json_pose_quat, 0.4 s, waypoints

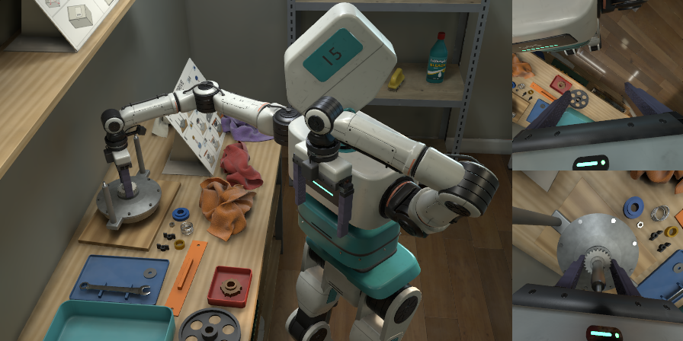R 416 -641 114, 0 0 -100, 24 97 0, 61. L 271 139 447, 0 0 -100, 0 100 0, 128. Base. Camera 951 866 1330, -46 -65 -61, -80 60 -4
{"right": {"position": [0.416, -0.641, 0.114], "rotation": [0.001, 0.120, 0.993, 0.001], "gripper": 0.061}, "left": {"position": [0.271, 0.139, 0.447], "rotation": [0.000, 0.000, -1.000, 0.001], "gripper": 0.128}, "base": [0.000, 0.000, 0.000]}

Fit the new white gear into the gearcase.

{"right": {"position": [0.416, -0.641, 0.113], "rotation": [0.001, 0.120, 0.993, -0.001], "gripper": 0.076}, "left": {"position": [0.272, 0.139, 0.447]}}
